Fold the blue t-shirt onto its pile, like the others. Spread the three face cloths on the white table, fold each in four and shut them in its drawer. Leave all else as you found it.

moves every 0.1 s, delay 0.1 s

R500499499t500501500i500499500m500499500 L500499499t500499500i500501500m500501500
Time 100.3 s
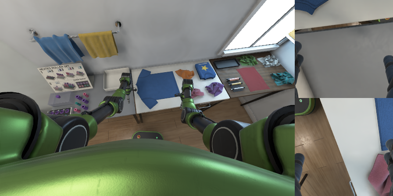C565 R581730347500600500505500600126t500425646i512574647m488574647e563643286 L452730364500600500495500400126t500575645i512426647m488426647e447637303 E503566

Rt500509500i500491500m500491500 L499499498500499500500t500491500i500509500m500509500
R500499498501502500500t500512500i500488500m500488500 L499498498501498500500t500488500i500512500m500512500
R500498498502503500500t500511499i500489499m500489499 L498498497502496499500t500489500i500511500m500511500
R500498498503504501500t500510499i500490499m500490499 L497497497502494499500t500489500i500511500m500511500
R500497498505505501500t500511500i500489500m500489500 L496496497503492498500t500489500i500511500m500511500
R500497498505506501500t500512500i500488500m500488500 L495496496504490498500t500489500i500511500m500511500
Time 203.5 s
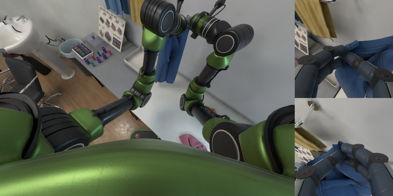C565 R550567377504547588587542474000t500494645i512504647m488505645e560632304 L524567379504547588596523483000t500509645i512494647m488493647e487618309 E503566

B492489487
L502498497500500500500 B486482478
L505498495 B480475470
B474468462
B469462455
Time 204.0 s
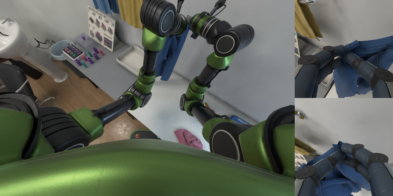C566 R550567377504547588587541474000t500494645i512504647m488505645e558632305 L525568378504547588596523483000t500509645i512495647m488493647e486618309 E503566

B465457448
B462454443
B459452440
B457450437
B456448436
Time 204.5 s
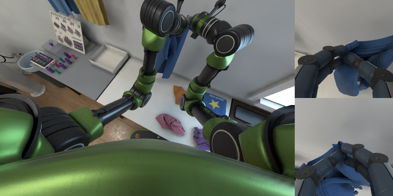C566 R550567377504547588587542474000t500494645i512504647m488505645e555632307 L524568378504547588596523483000t500509645i512495647m488494647e483618310 E503566

L499498497 B456448436
B457450438
B460453440
B463456444
B467459450
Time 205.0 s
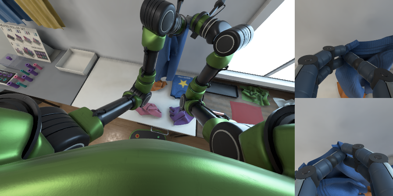C565 R549567377504547588587542474000t500494645i512504647m488505645e555632308 L524567379504547588596523483000t500509645i512495647m488494647e482618311 E503566

B471464457
B476471464
Lm500519490 B482477472
B488484481
B494492490
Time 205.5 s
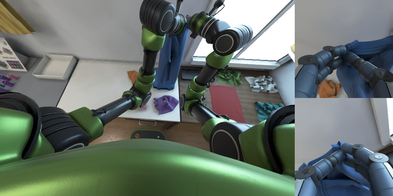C565 R549567378504547588587542474000t500494645i512504647m488505645e557632306 L524567379504547588596523483000t500509645i512495647m488494646e484618311 E503566

hold
hold
hold
hold
hold
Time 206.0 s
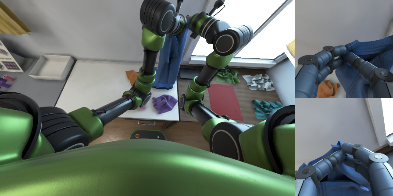C565 R550567377504547588587541474000t500494645i512504647m488505645e561632303 L524568379504547588596523483000t500509645i512495647m488494646e488618309 E503566

hold
hold
hold
hold
hold
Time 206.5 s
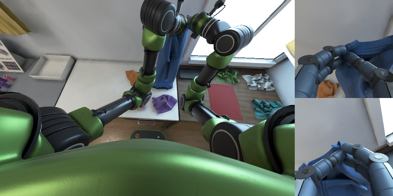C565 R550567377504547588587542474000t500494645i512504647m488505645e560632304 L524567379504547588596523483000t500509645i512495647m488494646e487618309 E503566

hold
hold
hold
hold
hold
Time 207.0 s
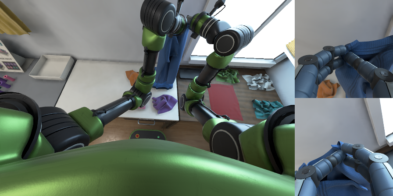C565 R550567377504547588587542474000t500494645i512504647m488505645e560632304 L524567379504547588596523483000t500509645i512495647m488494646e487618309 E503566

hold
hold
hold
hold
hold
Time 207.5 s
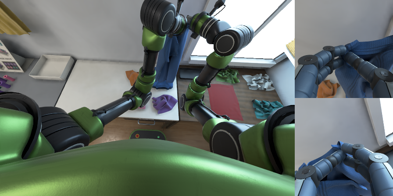C565 R550567377504547588587542474000t500494645i512504647m488505645e560632304 L524567379504547588596523483000t500509645i512495647m488494646e487618309 E503566

hold
hold
hold
hold
hold
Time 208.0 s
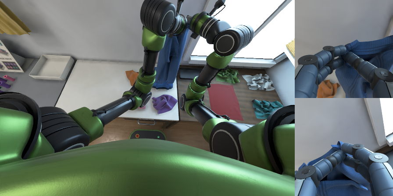C565 R550567377504547588587542474000t500494645i512504647m488505645e560632304 L524567379504547588596523483000t500509645i512495647m488494646e487618309 E503566

hold
hold
hold
hold
hold
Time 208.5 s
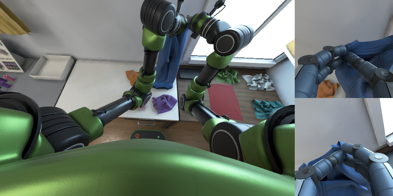C565 R550567377504547588587542474000t500494645i512504647m488505645e560632304 L524567379504547588596523483000t500509645i512495647m488494646e487618309 E503566

hold
hold
hold
hold
hold
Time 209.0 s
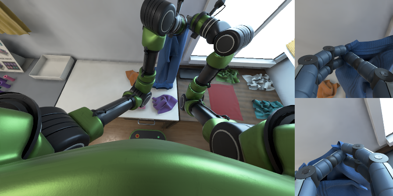C565 R550567377504547588587542474000t500494645i512504647m488505645e560632304 L524567379504547588596523483000t500509645i512495647m488494646e487618309 E503566

hold
hold
hold
hold
hold
R498500497499501500500 L498500497500501500500
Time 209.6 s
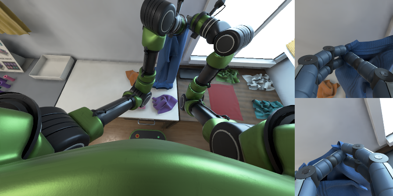C565 R550567377504547588587542474000t500494645i512504647m488505645e560632304 L524567379504547588596523483000t500509645i512495647m488494646e487618309 E503566

R498502494 L498501494499501500500
R497503492498501500500 L497503491498501500500
R497505490497500500500 L497505490497500500500
R497506489497500500500 L497506489496500500500
R497507489496500500500 L497508488496499500500
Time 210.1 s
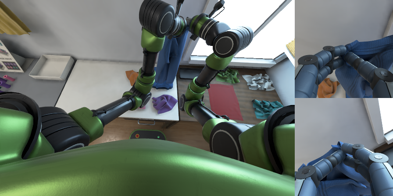C565 R549569375505549587587541472000t500494645i512504647m488505645e560633303 L524569377505549587596523482000t500509645i512495647m488494646e487619309 E503566

R497508490496499500500 L497509489496499500500
R496509491496499500500 L496510490496499500500
R497510493496499500500 L496510493496500500500
R497511495496500500500 L497510495497500500500i500521489
R497510497 L497510497498500500500
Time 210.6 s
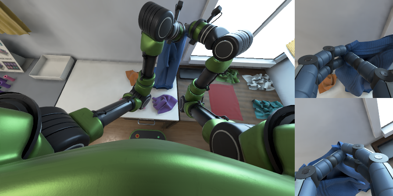C565 R548573371504554584587539470000t500494645i512504647m488505645e559634302 L523573372504554584596522481000t500509645i512495647m488494646e487621307 E503566

R497510500499500500500 L498510499
R498509505 L498510505499500500500
R499509510 L499509511
R499509517 L499509517
R499509521 L499509521
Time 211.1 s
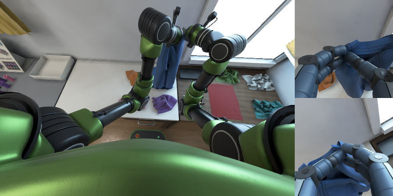C565 R548578373504556583587539470000t500494645i512504647m488505645e558636298 L522578374504556583596521481000t500509645i512495647m488494646e484623306 E503566

R499510524 L499509523
R499510524 L499510524
R499510522 L499511523
R500511520 L499511520
R500512518 L499512518
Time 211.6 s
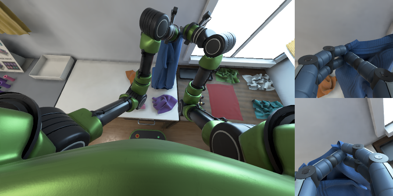C565 R548583384504556583587539469000t500494645i512504647m488505645e558637297 L523583385504556583596521481000t500509645i512495647m488494646e481623308 E503566

R500513518 L499513518
R499514518500500499500 L500514518
R499515518500499499500 L500515517500500499500
R499515517 L499516517
R500516516500499499500 L499516517
